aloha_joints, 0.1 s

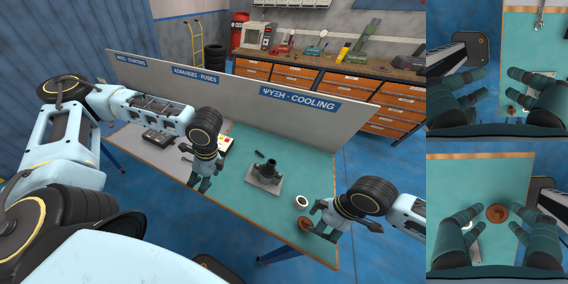R joints 89 55 -107 116 81 -75 -118, 413 -202 960, 0 0 -100, -100 1 0, 41, tips 19 -29 131, 19 29 131, -19 29 131, -19 -28 131. L joints 108 60 -104 139 97 -85 -102, 321 170 1074, 0 0 -100, 100 0 0, 26, tips 19 21 109, 19 -21 109, -19 -21 109, -19 21 109. Torso joints 790. Base. Head 29 46. Camera 124 39 1491, 61 34 -72, 49 -87 0
[1.883, 1.043, -1.813, 2.429, 1.688, -1.476, -1.777, 0.23, 0.019, 0.021, 0.109, 0.019, -0.021, 0.109, -0.019, -0.021, 0.109, -0.019, 0.021, 0.109, 1.551, 0.967, -1.861, 2.025, 1.421, -1.303, -2.053, 0.37, 0.019, -0.029, 0.131, 0.019, 0.029, 0.131, -0.019, 0.029, 0.131, -0.019, -0.028, 0.131, 0.790, 0.000, 0.000, 0.000, 0.509, 0.801]

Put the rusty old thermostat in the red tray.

[1.883, 1.043, -1.813, 2.428, 1.688, -1.476, -1.777, 0.23, 0.019, 0.020, 0.109, 0.019, -0.021, 0.109, -0.019, -0.021, 0.109, -0.019, 0.021, 0.109, 1.515, 0.957, -1.877, 2.004, 1.387, -1.269, -2.032, 0.37, 0.019, -0.029, 0.131, 0.019, 0.030, 0.131, -0.019, 0.029, 0.131, -0.019, -0.029, 0.131, 0.790, 0.000, 0.000, 0.000, 0.509, 0.801]
